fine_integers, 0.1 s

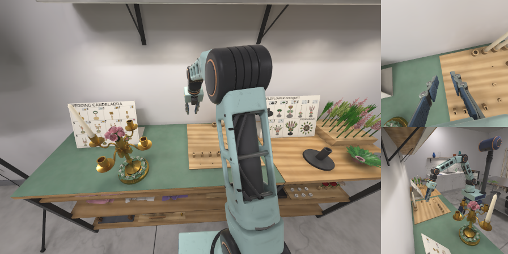R 679 93 241, 39 2 -92, 7 -100 0, 38. Base. Camera 5 131 676, 76 -3 -64, -4 -100 0
67948,9294,24099,-30658,-1166,-6270,3799,0,0,0

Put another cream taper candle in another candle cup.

69842,4508,22199,-30830,172,-6441,3799,2,2,0
